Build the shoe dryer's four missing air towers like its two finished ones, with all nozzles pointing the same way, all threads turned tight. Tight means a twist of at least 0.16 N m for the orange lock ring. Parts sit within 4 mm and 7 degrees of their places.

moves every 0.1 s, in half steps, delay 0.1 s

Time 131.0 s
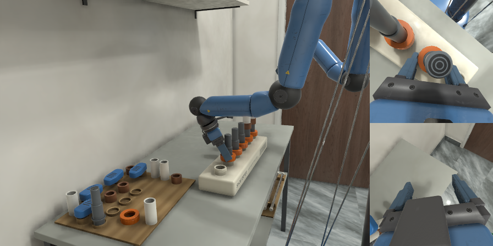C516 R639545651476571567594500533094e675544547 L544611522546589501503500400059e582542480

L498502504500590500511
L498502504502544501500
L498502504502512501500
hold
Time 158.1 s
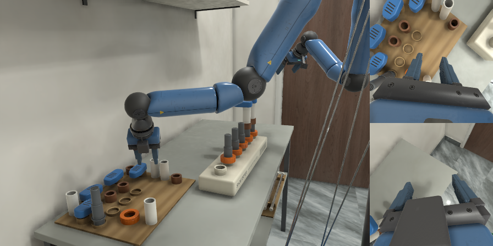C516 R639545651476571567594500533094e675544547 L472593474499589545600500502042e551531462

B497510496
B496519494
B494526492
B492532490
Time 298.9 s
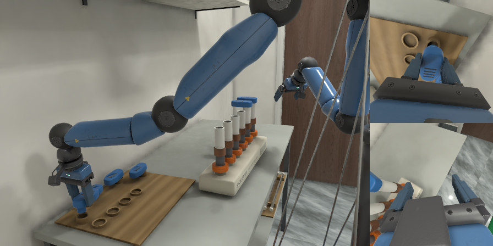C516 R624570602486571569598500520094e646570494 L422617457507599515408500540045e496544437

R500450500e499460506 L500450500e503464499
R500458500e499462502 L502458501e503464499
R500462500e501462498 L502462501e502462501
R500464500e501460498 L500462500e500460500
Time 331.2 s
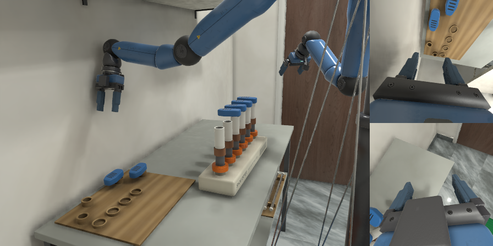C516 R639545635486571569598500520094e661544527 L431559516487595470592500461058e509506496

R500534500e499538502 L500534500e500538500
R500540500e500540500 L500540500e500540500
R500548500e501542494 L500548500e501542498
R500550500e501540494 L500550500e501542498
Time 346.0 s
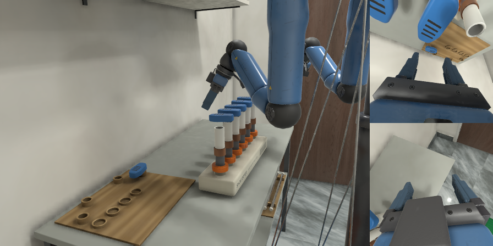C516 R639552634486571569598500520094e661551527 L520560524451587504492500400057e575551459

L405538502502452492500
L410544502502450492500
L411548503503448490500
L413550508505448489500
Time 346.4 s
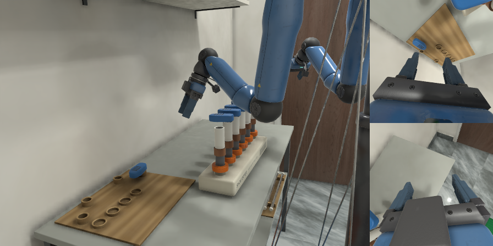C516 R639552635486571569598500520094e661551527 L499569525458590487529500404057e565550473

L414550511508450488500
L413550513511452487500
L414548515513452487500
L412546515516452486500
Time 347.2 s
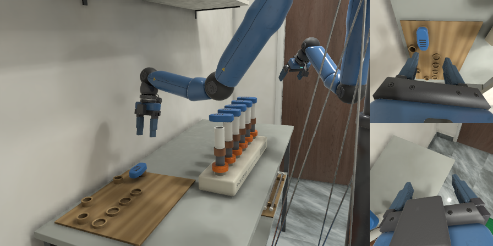C516 R639552635486571569598500520094e661551527 L463588530489598481583499445057e531534492

L468516502505482498500
L486508502
L496502503502498501500
hold
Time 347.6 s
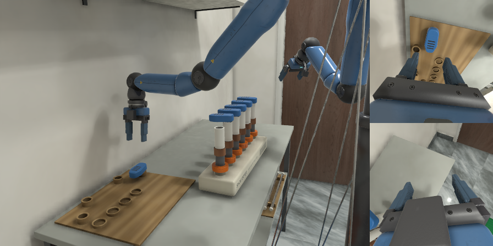C516 R639552635486571569598500520094e661551527 L453593531494599485592499460057e523527495

hold
hold
R500500500
R500508500e500508500 L500508500e501510498
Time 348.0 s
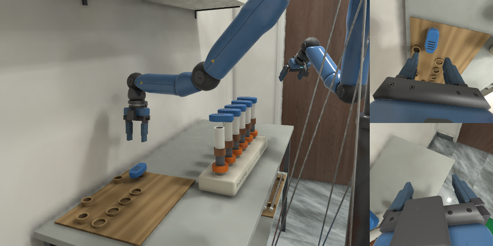C516 R639552635486571569598500520094e661551527 L454593531494599485592500461057e523527495

R500524500e500524500 L500524500e500526500
R500540500e501538498 L501540498e500538500
R500550500e500542496 L500550500e500542500
R500550500e500542496 L500550500e500542500
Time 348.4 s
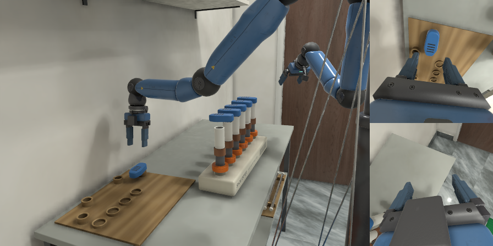C516 R639557635486571569598500520094e661556526 L454599531494599485592500461057e523532495

R500544500e501542498 L500544500e500542500
R501540498e500540500 L500540500e500542500
R501538498e500540500 L500538500e500540500
R500534500e498540504 L500534500e500540500
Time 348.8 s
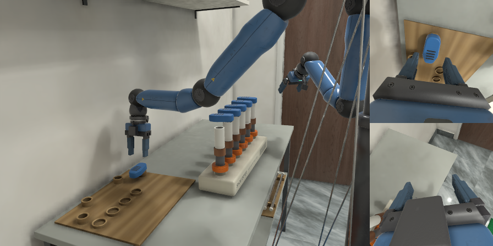C516 R639567635486571569598500520094e661565526 L454609531494599485592500461057e523541495

R500522500e498536508 L500522500e501538498
hold
hold
hold
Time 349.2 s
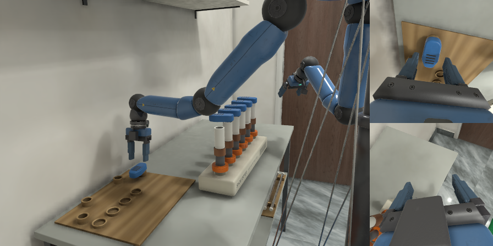C516 R639572635486571569598500520094e661572527 L453614531494599485592500460057e523549495

hold
hold
L500512500
L502524501
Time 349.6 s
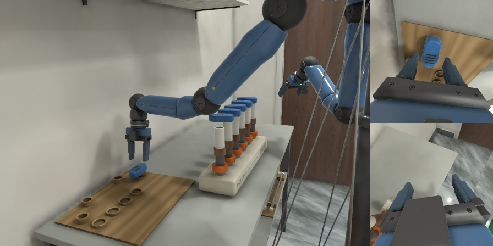C516 R639572634486571569598500520094e661572527 L454614531494599485592500461057e523548495

L502536501
L499544502
L500540500
L500530500
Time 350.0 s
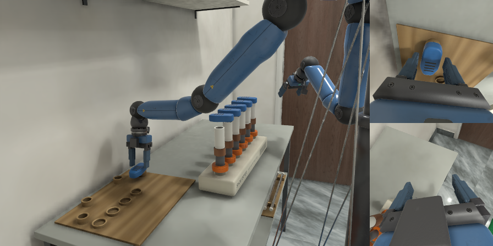C516 R639572634486571569598500520094e661572527 L454622531494599485592500461057e522547496

L500518500
L500506500
hold
L500500500500500500480
hold
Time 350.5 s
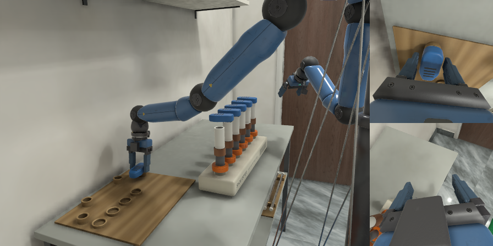C516 R639572634486571569598500520094e661572527 L454626531494599485592500461057e521545497

hold
hold
hold
hold
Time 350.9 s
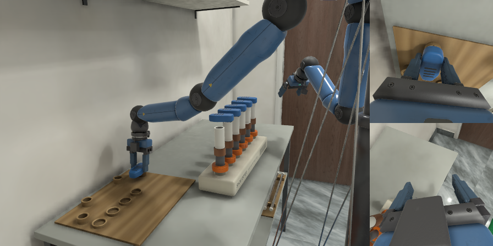C516 R639572634486571569598500520094e661572527 L454626531494599485592500461046e520545497

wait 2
L503484499
L501470498
L500468500
L500472500
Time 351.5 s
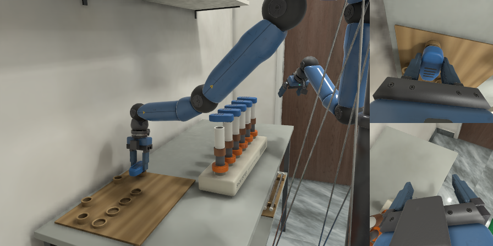C516 R639573635486571569598500520094e661572527 L454623531494599485592500461046e522547496

L502482501
hold
hold
hold
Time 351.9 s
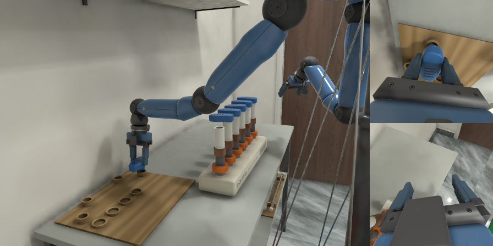C516 R639572634486571569598500520094e661572527 L454619531494599485592500461046e522547495

R500498500
R502490501e500492500 L500490500e501492498
R502478501e500478500 L500476500e501478498
R500464500e500464500 L501464498e501466498
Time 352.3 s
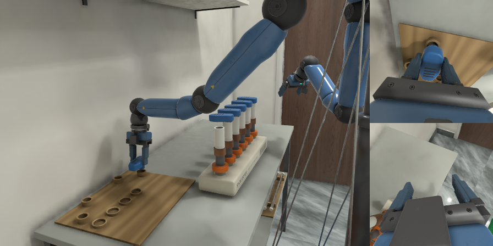C516 R639571635486571569598500520094e661571527 L454618531494599485592500461046e522547495

R501452498e498458504 L501454498e501460498
R501446498e499458506 L501446498e501460498
R500452500e498460504 L500452500e501460498
R500460500e500460500 L500460500e500460500
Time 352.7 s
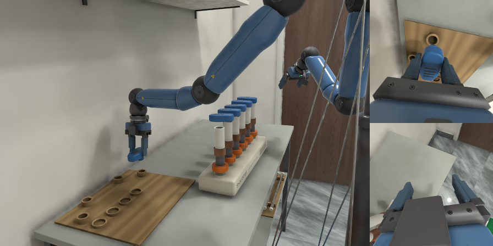C516 R639560635486571569598500520094e661563528 L454607531494599485592500460046e523539495

R500464500e501460498 L500462500e500460500
R500462500e500460500 L500460500e500460500
R500460500e500460500 L500460500e500460500
R500458500e500460500 L500460500e500460500
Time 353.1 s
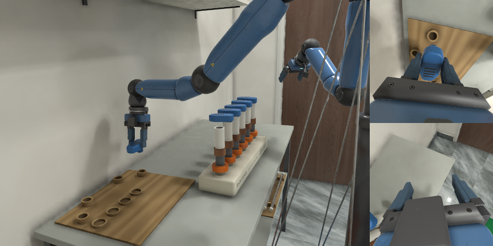C516 R639552635486571569598500520094e661554528 L454599531494599485592500461046e523530495

R501460498e501460498 L500460500e500460500
R501470498e501460494 L500470500e498460499
R500484500e502472492 L500484500e497470501
R500496500
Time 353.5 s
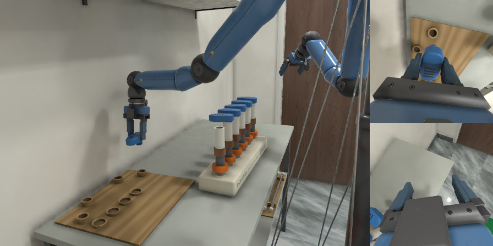C516 R639544634486571569598500520094e661545527 L454591531494599485592500461046e523521495

hold
hold
hold
L505482498500504500500
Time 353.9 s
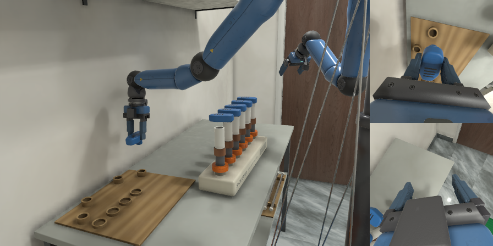C516 R639545634486571569598500520094e661544527 L454591531494599485592500461046e522519495

L514464494500510500500
L529452486499524502500
L546444478497538501500
L564444469495546502500
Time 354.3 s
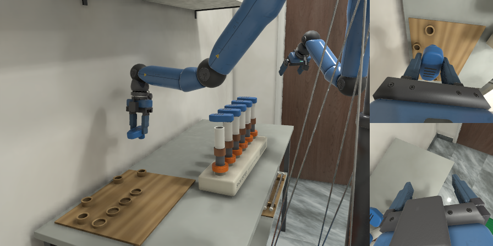C516 R639545635486571569598500520094e661544527 L458583529491599486586501448046e527524492

L575448461494550504500
L583458459494552504500
L588466461494554504500
L593474466495554506500
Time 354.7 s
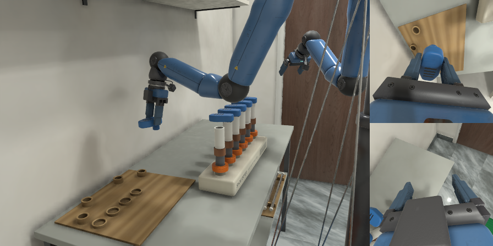C516 R639544635486571569598500520094e661544527 L475573521483598488560501420046e544536483

L595476471495554506500
L592474472496554507500
L592470472496554507500
L593466470497554505500
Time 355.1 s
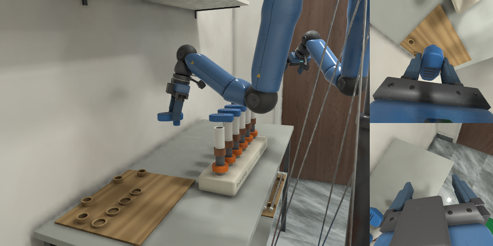C516 R639544635486571569598500520094e661544527 L495567515473596495523501403046e562543471

L591466469498552504500
L592478472500552500500
L594492473500552496500
L588506477498548490500
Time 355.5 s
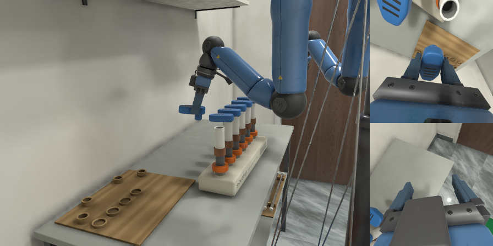C516 R639544635486571569598500520094e661544527 L513561509470595504488501401046e578544456

L577516480495542488500
L556520486496530489500
L536516491497518492500
L517508497498508495500
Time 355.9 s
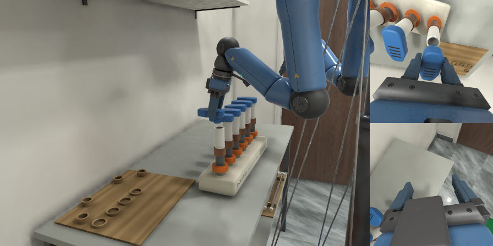C516 R639544634486571569598500520094e661544527 L530564504480597510457500410046e588541444

L504504500
hold
hold
L498506499501500503500
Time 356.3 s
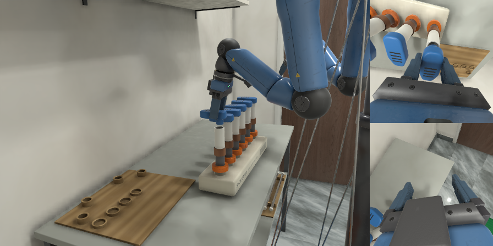C516 R639544635486571569598500520094e661544527 L531565504482598510455501411046e589541443

L498514499502500505500
L498516499
L500518500
L500522500
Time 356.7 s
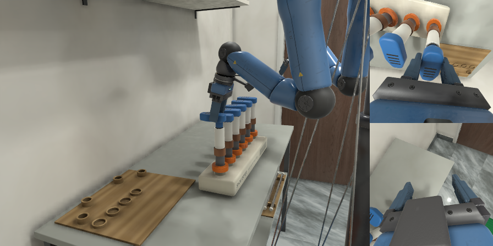C516 R639544634486571569598500520094e661544527 L531567504480597510455500411046e590540441

L500524500
L500522500
L500516500
L500510500
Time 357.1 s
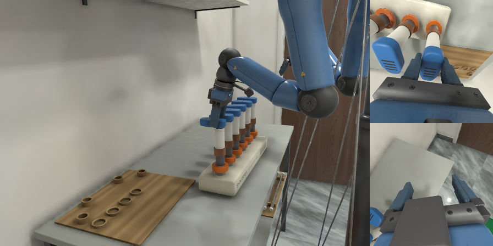C516 R639544635486571569598500520094e661544527 L531572504480597510455500411046e592540439

hold
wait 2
L500502500500500500512
hold
hold
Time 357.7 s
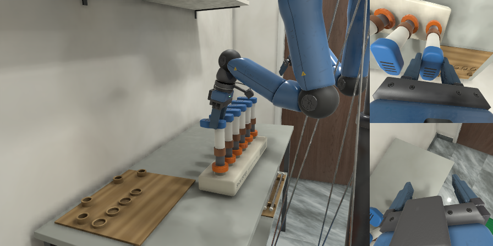C516 R639544634486571569598500520094e661544527 L531573504480597510455500411046e592540439

hold
L500500500
hold
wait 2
L500482500
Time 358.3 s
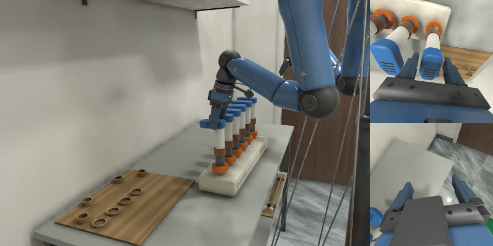C516 R639544634486571569598500520094e661544527 L531574504480597510455500411058e592540439

L497462501
L491446504501500503500
L484440510504500506500
L479452521504498509500
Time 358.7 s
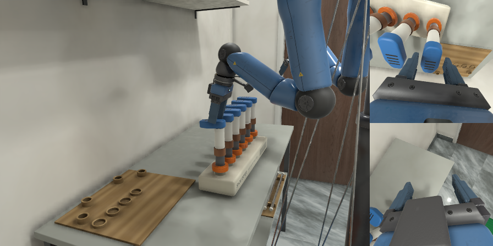C516 R639544634486571569598500520094e661544527 L530566504479597511455500411058e590541441

L481468529504498511500
L502482537503498508500
L524490541503498504536
L545502531501500503500
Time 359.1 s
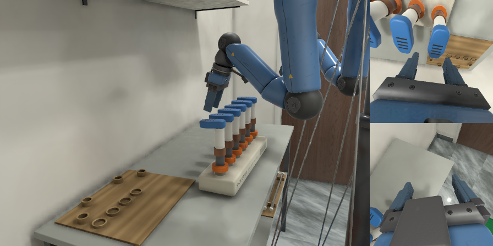C516 R639544635486571569598500520094e661544527 L528558510472595513456500410058e584542446

L559512516
L577522498500500496500
L588528485496502489500
L583532477495504488500
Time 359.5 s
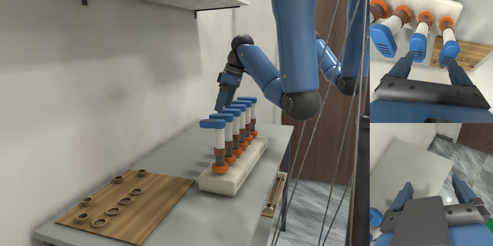C516 R639545635486571569598500520094e661544527 L540561514472595513457500410089e582541440

L570534472496502491500
L550528476
L532518485498500495500
L517510493
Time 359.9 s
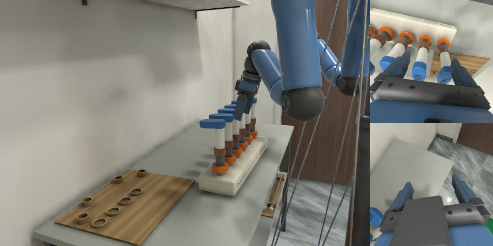C516 R639544634486571569598500520094e661544527 L555567509477597511455499410094e578538428

hold
hold
hold
hold
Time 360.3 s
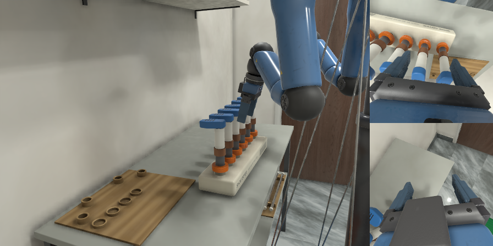C516 R639544635486571569598500520094e661544527 L558569508479597510455500410094e577538427

hold
hold
hold
hold
